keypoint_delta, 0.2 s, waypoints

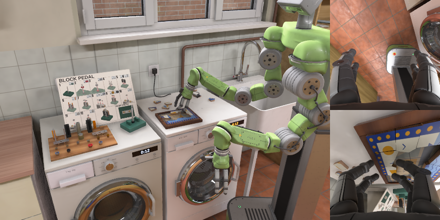R 84 708 1509, -43 90 1, 17 10 -98, 48, tips 18 -32 147, 18 33 146, -18 24 145, -18 -23 145. L 237 792 910, 0 100 0, 5 0 100, 126, tips 18 74 147, 18 -74 147, -18 -74 147, -18 74 147. Base. Camera 1603, 0 43 90, 100 1 0

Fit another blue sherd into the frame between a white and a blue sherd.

R510480520499499504501501496t500499500i500501500m500509501r500490501 L500500500 B500500500
